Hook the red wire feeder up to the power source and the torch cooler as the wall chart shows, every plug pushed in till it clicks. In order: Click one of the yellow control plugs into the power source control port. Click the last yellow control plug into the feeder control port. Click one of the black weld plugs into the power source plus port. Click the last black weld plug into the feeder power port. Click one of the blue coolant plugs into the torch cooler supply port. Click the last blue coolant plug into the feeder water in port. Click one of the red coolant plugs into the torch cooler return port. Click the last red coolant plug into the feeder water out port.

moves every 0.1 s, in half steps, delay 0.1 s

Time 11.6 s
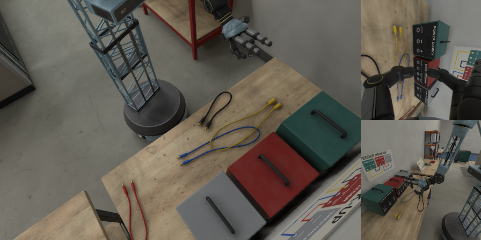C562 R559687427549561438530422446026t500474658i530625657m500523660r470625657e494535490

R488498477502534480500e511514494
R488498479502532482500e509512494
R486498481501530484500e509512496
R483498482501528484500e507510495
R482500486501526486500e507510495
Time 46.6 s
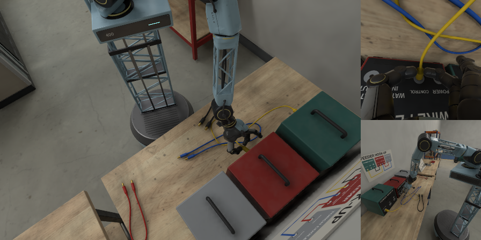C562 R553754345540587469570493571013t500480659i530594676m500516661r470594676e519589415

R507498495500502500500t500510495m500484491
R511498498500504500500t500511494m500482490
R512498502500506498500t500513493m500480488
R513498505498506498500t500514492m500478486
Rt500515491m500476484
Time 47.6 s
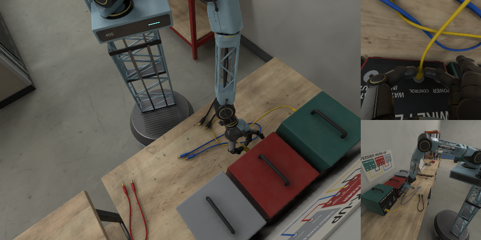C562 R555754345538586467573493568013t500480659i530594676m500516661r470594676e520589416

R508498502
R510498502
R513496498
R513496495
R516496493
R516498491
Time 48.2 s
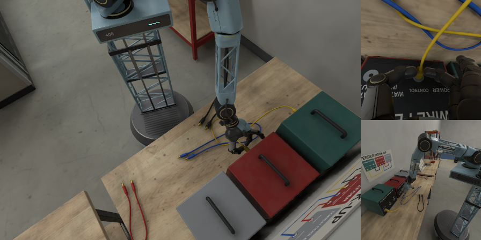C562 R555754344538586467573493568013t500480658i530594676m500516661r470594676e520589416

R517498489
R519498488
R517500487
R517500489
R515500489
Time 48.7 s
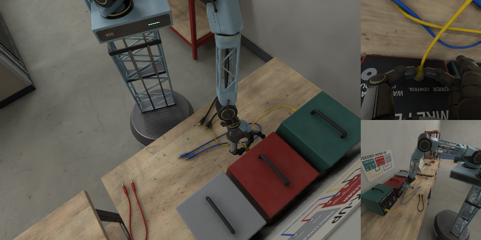C562 R556754343538586467573493568014t500479658i530594676m500516661r470594676e519589415

hold
R509500498
R505500503
R504500503
R504500503
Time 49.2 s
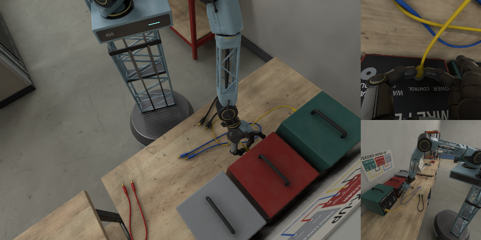C562 R557753342538586467573493568014t500479658i530594676m500516661r470594676e519589415

hold
hold
R503500505
R501500506
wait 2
R501500504t500508496m500487492
R500498500t500500499m500499500
Rt500499500m500501500
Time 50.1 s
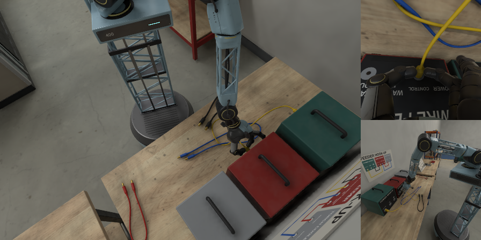C562 R557753342539586467573493568014t500479658i530594676m500516661r470594676e519589415

Rt500499500
Rt500499500m500502500
R498498502t500498500i500502499m500502500r500502499
R498496502t500494500i500504498m500506500r500504498
R497490504i500517491m500506499r500517491
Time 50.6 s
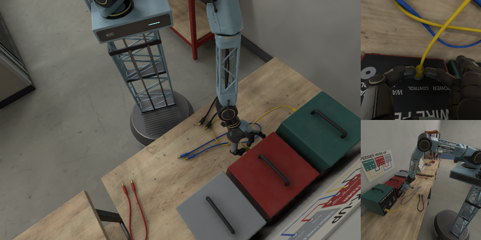C562 R557753343539586468573493568018t500477658i530595676m500518661r470595676e519589415

R491476513t500497500i500520489r500520489
R481462523502504500500t500500499i500517490r500516490
R467454540506524493500i500513491r500514490
R458454555511548486500i500510492r500511492
R455466562515570478500i500508494
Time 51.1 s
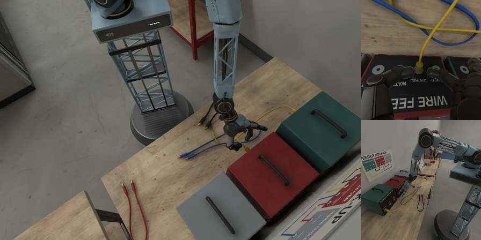C562 R552745348538586466579489560026t500474658i530618663m500524660r470618662e519581418

R455480558517584475500i500505496r500503497
R457492550518590471500r500501499
R463498543517592469500r500503497e523496558
R468500536513592466500e525502558
R473504533511592466500e523506549
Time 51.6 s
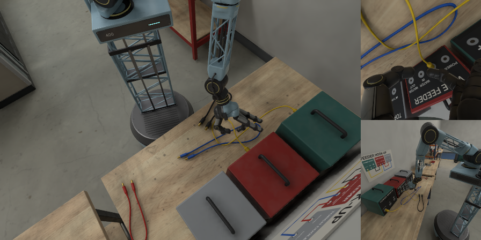C562 R541741361529584453592463490026t500474657i530625657m500524660r470622660e523574431

R476504528509592465500e518506542
R477506524510590463500e518510540
R479506522506590460500e518514540
R481504523502588460500
R481504525500588459500
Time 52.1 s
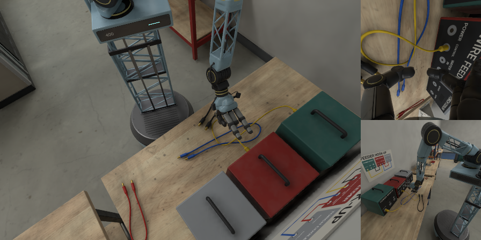C562 R535742367514580442541442430026t500474657i530625657m500524660r470622659e527575441

R478504526498588459500
R476506528496588458500
R476506530494588458500
R476506530491588455500
R473508531489586455500
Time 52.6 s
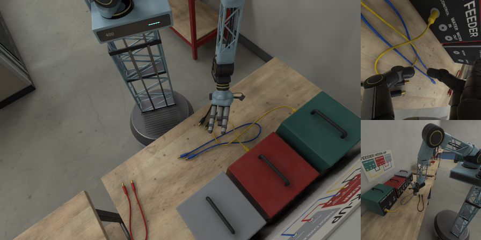C562 R529742374496577436460440431026t500474657i530625657m500524660r470622659e529577448

R471510533486586456500e505514503
R470512535484586458500
R470518537480584457500
R470526537476584456500
R471540533474584458500e516550503
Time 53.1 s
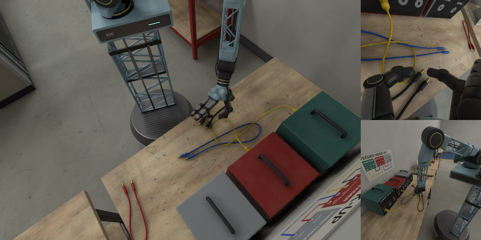C562 R521746382476573435408462491026t500474657i530625657m500524660r470622659e531581449

R476550530473578462500
R481562523481556474500
R489564512489532485500
R495552505
R498532502
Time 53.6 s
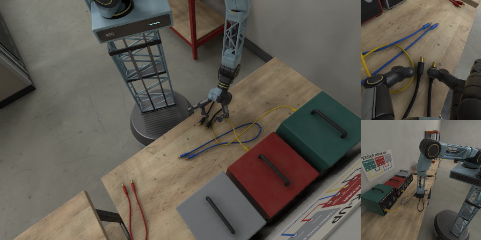C562 R516759388462569439410488542026t500474657i530625657m500524660r470622659e535595449

R500514500
hold
R498500500500500498500
hold
R500498500500500500500
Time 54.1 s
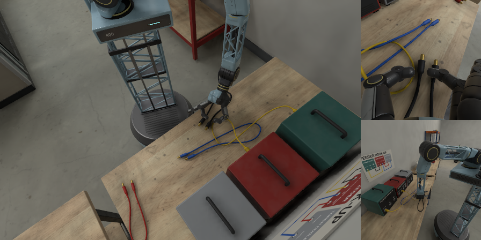C562 R516762388462569439410488542026t500474657i530625657m500524660r470622659e535600448

R499502496500506502500
R496508489495518503500
R492520488495522503500
R495534495497516504500e500544480
R500532498e503540495
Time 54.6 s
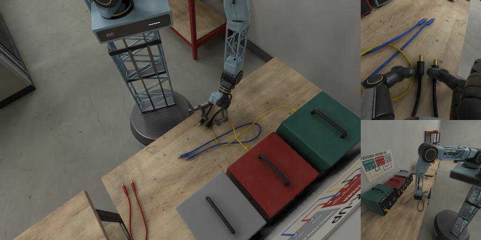C562 R515764387454567442415488552026t500474657i530625657m500524660r470622659e534603444

R507518497500498502500e503520505
R509504496498494500500e503508507
R505502497e501500504
R500502500e501500504
hold
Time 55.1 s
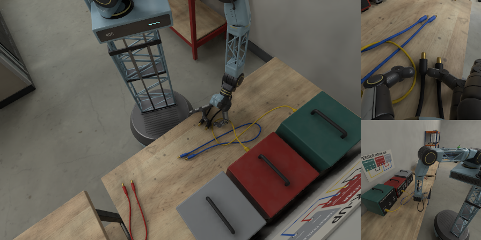C562 R516768386454566441415487551026t500474657i530625657m500524660r470622659e535608443

hold
hold
hold
R500504500t500503501m500496500r500503497
R500506500t500505501m500495500
R500506500t500505500m500499499
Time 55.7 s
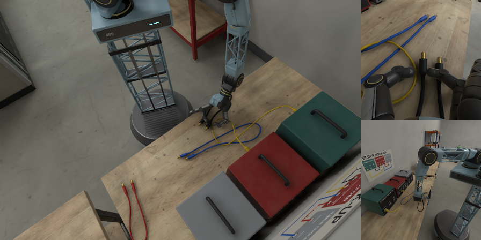C562 R516768386454566440415487551024t500475658i530625657m500522660r470622660e535608444

Rt500504500m500501500r500503497
Rt500503500
Rt500503500
Rt500504500
hold
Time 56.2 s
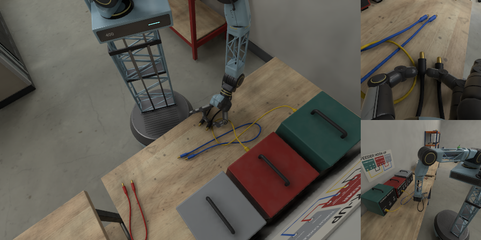C562 R516769386454566441415487551018t500480658i530625657m500522660r470621660e535608443

Rt500504499
hold
Rt500503500
Rt500499500
Rt500502498i500498501m500492497r500502498
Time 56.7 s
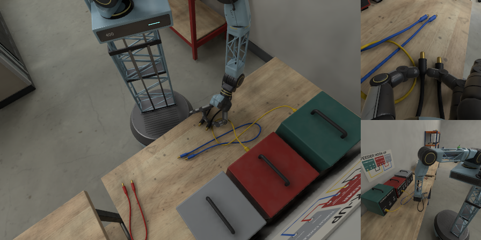C562 R516769386454566441415487551015t500484658i530625657m500522660r470621660e535608443

Rt500507494i500495504m500484492r500499501
Rt500512492i500493506m500478488r500495504
Ri500492506m500479489r500493506
Rt500513492i500492506r500492506
Ri500492506r500493505
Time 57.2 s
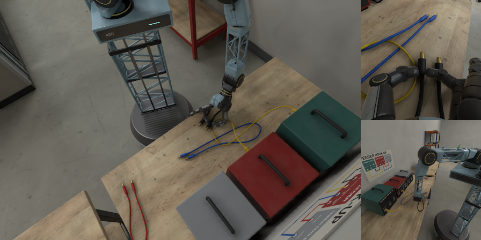C562 R516769386454566441415487551014t500483658i530616664m500521659r470616665e535608443

R498488500i500492505r500495504
R500462500i500492505r500496503
R504428499501496496500i500492505
R508402500503488496500t500511493i500492505m500484492r500498501e489396522
R523398499505480495500t500508494i500492505m500488494e486390530
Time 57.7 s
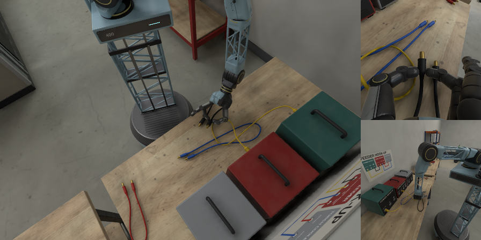C562 R517759386456567440414487549013t500483658i530605672m500520659r470609670e534601443

R546410497507470495500t500510493i500494503m500486493e485402534
R568432496507464495500t500511493i500498501m500484492r500497501
R581458492505460497500t500512492i500499500m500482491r500496502
R589480494505458497500t500514491i500499500m500479489r500495502
R591492494503456496500r500494503
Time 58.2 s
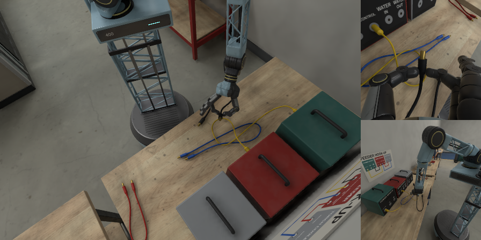C562 R531742385477572435403489522013t500484658i530598675m500520660r470604672e531580451

R589496494501454496500t500515491i500498501m500478488r500494503e509504545
R589500496499454496500i500498501r500494503e511512545
R589500494498454498500e509512535
R591500494498454498500
R592500490497454495500
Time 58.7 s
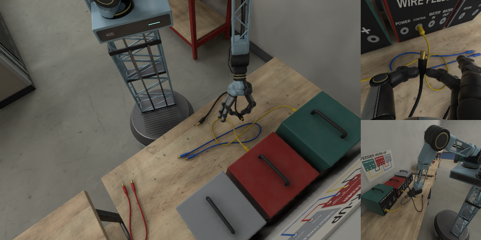C562 R555741383504573431402490484013t500484658i530595676m500521660r470596676e533580460

R593502492495456493500
R594510489493458493500
R597524487491462492500e507544467
R583540484493470493500e510560469
R560554486495480495500e510568469
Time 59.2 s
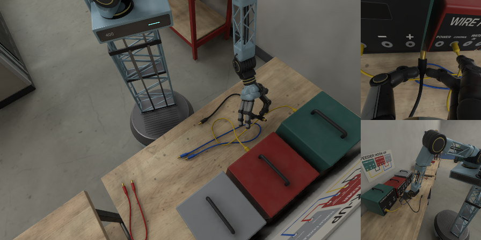C562 R579745380530569434413492451013t500484658i530595676m500521660r470595676e534586457

R535552487497490495500e508560473
R517542489e506546483
R506526493
R501514496
Rt500511493i500498500m500482491r500498501
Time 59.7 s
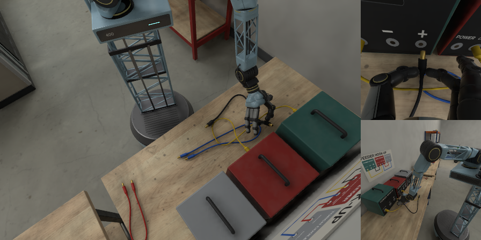C562 R586755378536567435416493446013t500484658i530595676m500521660r470595676e536599453

Rt500507495i500497501m500488494r500496501
Rm500490495r500497501
Rt500506496i500501500r500499500
Rm500489495r500502499
R500500500502500500500
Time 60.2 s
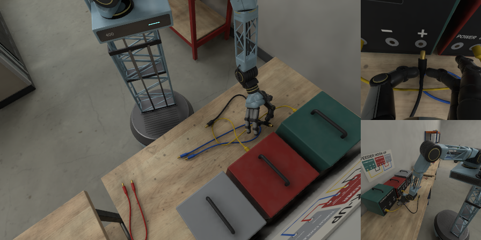C562 R586755377536567435416493446013t500484658i530593677m500521660r470592677e536599452

R505502495509500506500
R510504490514498509500
R513504484520498512500t500507496m500488494r500501500
R511504486520498514500t500508495m500486493
R510500490516498511500t500510494m500483491
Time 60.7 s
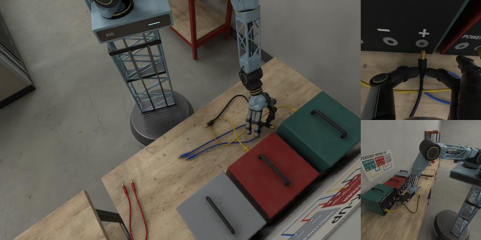C562 R588756375532575443417493445013t500484658i530594677m500521661r470594676e535598449

R507500493513498509500t500511493m500481489
R505500495t500512492m500479488
Rt500514491m500477486
hold
hold
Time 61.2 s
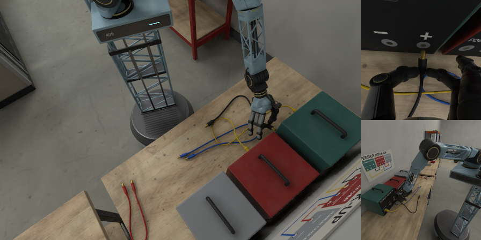C562 R589757374529581448418493443013t500484658i530594677m500521660r470595676e535597449

hold
hold
R498498500
hold
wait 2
R501502494
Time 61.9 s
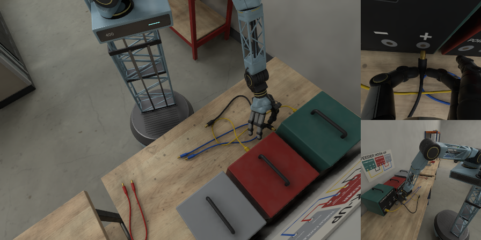C562 R589757374529581448418493443013t500484658i530594677m500521660r470595676e535597449

R504502491500502500500
R507502487
R510498492
R506498489
R504500491
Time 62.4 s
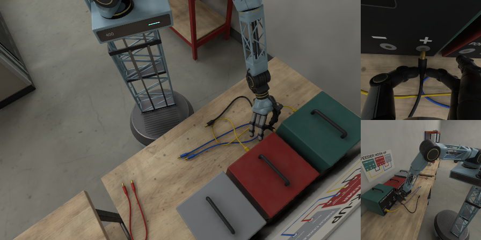C562 R591757372528581448417493444013t500484658i530594677m500521660r470595676e535599450

R504500493
R503496495
R501490496496508497500
R498486498495516497500
R498482498493520496500
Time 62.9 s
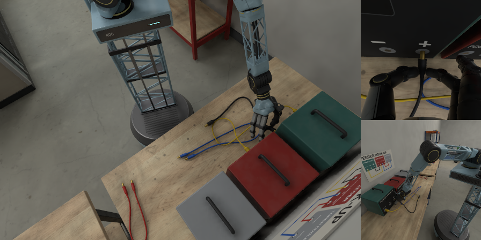C562 R591757371527580447416493447013t500484658i530594677m500521660r470595676e536600451

R496482497493520496500
R497484495493516496500
R497488493495510497500
R497492493
hold
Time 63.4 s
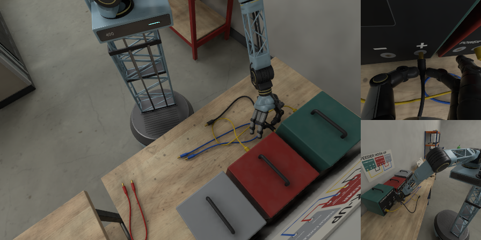C562 R591754371523577440410493457013t500484658i530594677m500521661r470595676e540609474

hold
hold
hold
R496492489
R495488485
